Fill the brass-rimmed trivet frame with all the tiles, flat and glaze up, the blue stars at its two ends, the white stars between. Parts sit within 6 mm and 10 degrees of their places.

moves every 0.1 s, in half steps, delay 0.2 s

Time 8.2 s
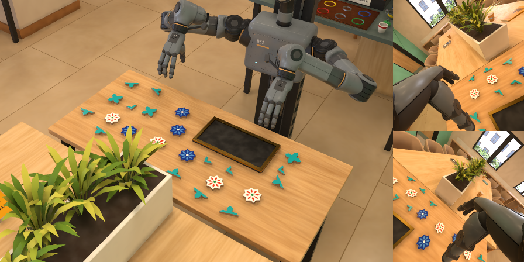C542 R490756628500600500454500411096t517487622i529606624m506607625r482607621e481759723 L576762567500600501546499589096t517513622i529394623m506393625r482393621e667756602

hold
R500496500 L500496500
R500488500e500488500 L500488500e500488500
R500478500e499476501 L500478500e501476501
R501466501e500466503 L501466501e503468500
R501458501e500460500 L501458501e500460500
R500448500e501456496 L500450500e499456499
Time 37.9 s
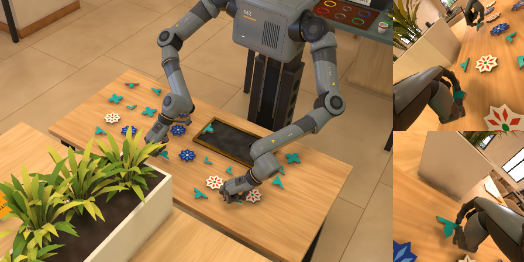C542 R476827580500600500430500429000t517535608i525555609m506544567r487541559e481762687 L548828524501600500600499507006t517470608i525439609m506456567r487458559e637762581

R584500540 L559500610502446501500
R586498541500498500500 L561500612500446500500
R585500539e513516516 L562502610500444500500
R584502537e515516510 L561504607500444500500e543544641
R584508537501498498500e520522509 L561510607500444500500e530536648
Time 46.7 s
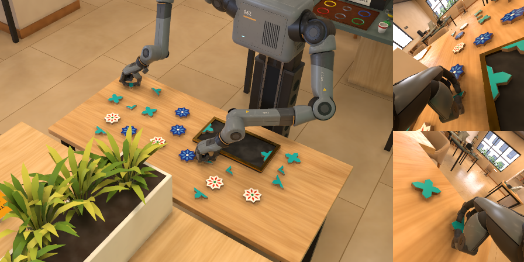C542 R433838705500600500402500520007t517529607i525561608m506544572r487541564e481719751 L522838581500600500600500493000t517466607i525445608m506456573r487460565e632777595

R501486498t501506498i500495497m500500497r500501498 L501486498t501493497i500506496m500500497
R511466488500494500500i500494497r500501498 L506464499500496500500t501492497i499507496m500500497r500500497
R526448474500486500500t501507498m500500497r500500497 L514446498500492500500
R547448450500472500500 L528450495500482500500m500500497r500499497
R566460427500460500500t501508497i499493497m500500498r500501498 L539462493500474500500
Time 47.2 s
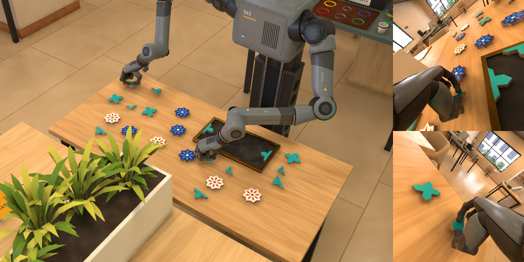C542 R434834704500600500402500518006t517529608i525560609m506544568r487542560e481715750 L523834581500600500600500494000t517465608i525445609m506456568r487460561e633777595

R577480415500454500500m500501498r500501498 L545478492500470500500
R582494411500450500500 L545492492500468500500t501492496m500499498r500499499
R584500410500450500500 L546500494500468500500
R582502409501450498500 L546500494500468500500
R582502409501450498500e496558499 L547500492500468500500
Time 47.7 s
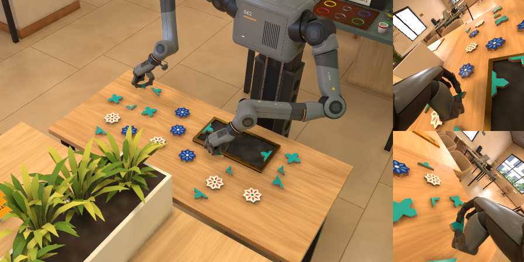C542 R452825685500600500402500481006t517529608i525560609m506545564r486543557e480710749 L533825579500600500598500518000t517465608i525445609m506456565r487458558e644778600

R583500407498450499500e494558491 L547500492498468499500
R585500408498450499500 L547502492498468499500
R584502410500450500500 L546500491500466500500
R584502410500450500500 L546502494500466500500
R582500409500450497500 L546500494500468500500
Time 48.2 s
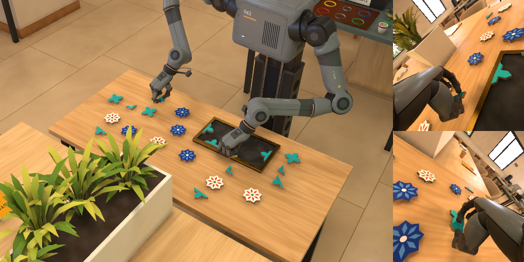C542 R475825659500600500422500438006t517529608i525560609m506545564r486543557e480727748 L546825576500600500588501547000t517465608i525445609m506455564r487458557e654781612

R583500407500450497500e487560446 L547502492500468500500
R583500407500450500500e484556432 L549500490500468500500
R582500409500450500500 L547502492501468498500
R582500409501450498500 L546502494501468498500
R582500409500450497500 L546508494500468500500
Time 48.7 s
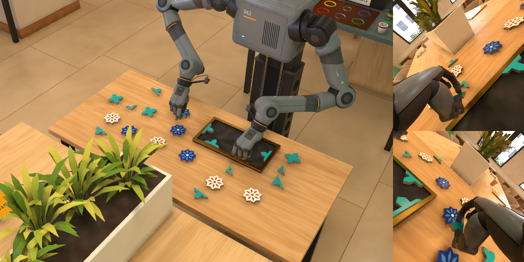C542 R498825634499600500459500409006t517529608i525560609m506545564r486543557e477746735 L559825574499600500569501573000t517465608i525445609m506455564r487458557e660782624

R581498410498450499500 L546516491498468499500
R570498422500458500500e493516407 L539520493498472499500
R557498437500466500500e495506421 L531518495500478500500
R535498461498478499500e499502450 L520514497500486500500
R518500481498488499500 L511510498500492500500
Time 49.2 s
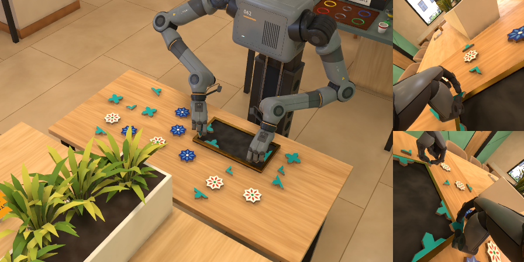C542 R520825610499600500505500400006t517529608i525560609m506545564r486543557e475756710 L572828572500600500544500590000t517465608i525445609m506455564r487458557e662783636

R507500493 L504506501
hold
hold
hold
hold
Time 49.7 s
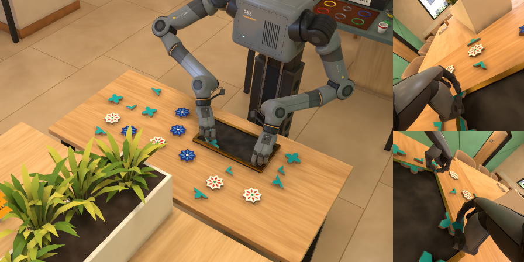C542 R526825604500600500516500401006t517529608i525560609m506545564r486543557e475756703 L575830572500600500537500593000t517465608i525445609m506455564r487458557e663783639

L498506503502500497500
L495512504502500494500
L495514504
L499514502
L501514498
R500498500 L501510496
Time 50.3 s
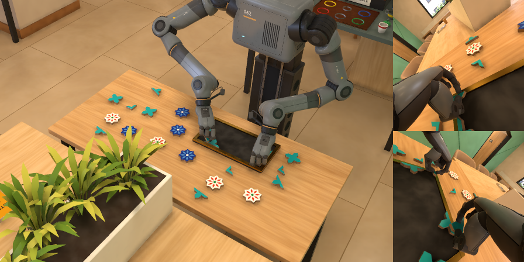C542 R526825604500600500516500401006t517529608i525560609m506545564r486543557e475756703 L574832572502600501537498593000t517465608i525445609m506455564r487458557e661784638

L502506494
L501504496
hold
hold
R506500495500496500500 L501502498t501496498i500504498
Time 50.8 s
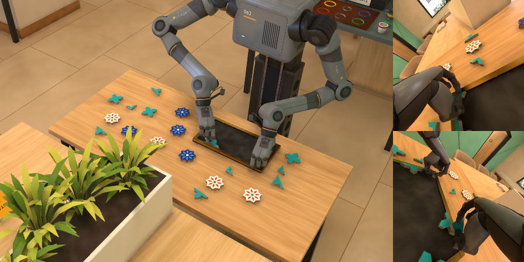C542 R526825604500600500516500401006t517529608i525560609m506545564r486543557e475756703 L574835572502600501537498593000t517465608i525445609m506455564r487458557e661784638

R514500490500492500500 Lt500499500i500501500
R529500484500486500500 L503500500t500501500i500499500
R541500477501482498500 L502498501t500502500i500498500
R547500472501478498500 L500492500t500503500i500497500
R550498471500476500500 L501484498t500502500i500497500m500501503r500501502e506496492
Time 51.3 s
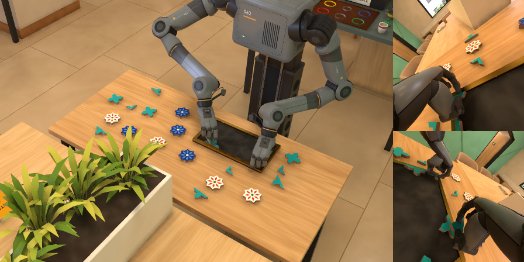C542 R529825602500600499522499402006t517529608i525560609m506545564r486543557e475756700 L574835572502600501537499593000t517466608i525445610m506455564r487458557e661784638

R551498473500476500500 L506472492500506500500t500504500i500494500m500500506r500501505
R551498470500476500500 L513462485502514501500t500502500m500500506r500501505
R551498470500474500500 L526464470502528501500m500500506r500501506
R551498470500474500500 L538474456499540502500m500500505r500501505
R552500471500476500500 L544486448499548502500
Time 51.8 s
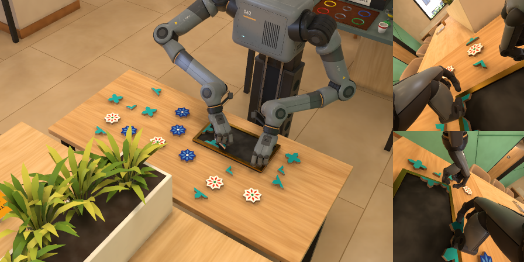C542 R542825595500600500543500410006t517529608i525560609m506545564r486543557e478756685 L576829570502600501542498591006t517470608i525439609m506456569r487459561e664782635

R552500471498476499500e517484441 L547496445500552500500m500500502
R550504471498476499500e520482441 L548510443500552500500
R547508472500476500500e528488444 L545520446500550503500m500500501
R542512476500480500500e529492452 L541526453500544503500
R534512480500484500500e525494461 L533526460502534501500
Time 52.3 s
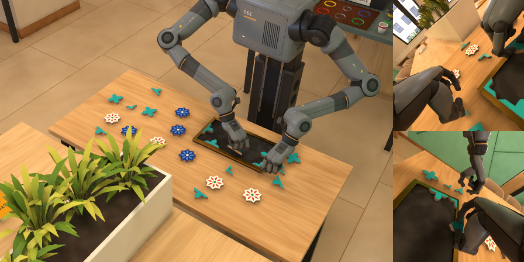C542 R556826587500600500563500423006t517529608i525560609m506545564r486543557e482753669 L588827556502600500577499563007t517470608i525438609m506456574r487460566e680765618

R521510488501490498500e517496476 L521522473502522501500
R511508495501494498500e509498487 L511514488500512500500
Re503500495 L504508498
R502500501498500499500
hold
